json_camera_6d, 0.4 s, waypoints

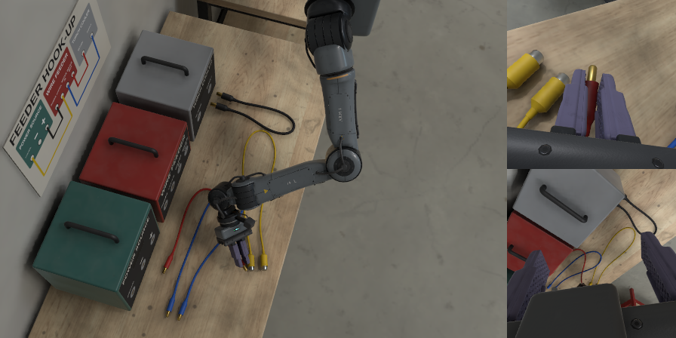R -207 -545 1734, -5 52 85, 85 -43 31, 94. L -34 272 1905, 26 93 26, -82 35 -45, 14. Base. Camera 1913, 2 -41 -91
{"right": {"position": [-0.207, -0.545, 1.734], "rotation": [-0.532, -0.735, 0.420, 0.845, -0.433, 0.313], "gripper": 0.094}, "left": {"position": [-0.034, 0.272, 1.905], "rotation": [0.513, 0.093, -0.853, -0.818, 0.353, -0.454], "gripper": 0.014}, "base": [0.000, 0.000, 0.000]}

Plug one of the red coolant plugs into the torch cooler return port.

{"right": {"position": [-0.206, -0.545, 1.734], "rotation": [-0.532, -0.735, 0.420, 0.845, -0.433, 0.313], "gripper": 0.094}, "left": {"position": [-0.030, 0.280, 1.901], "rotation": [0.514, 0.094, -0.853, -0.818, 0.352, -0.454], "gripper": 0.000}, "base": [0.000, 0.000, 0.000]}
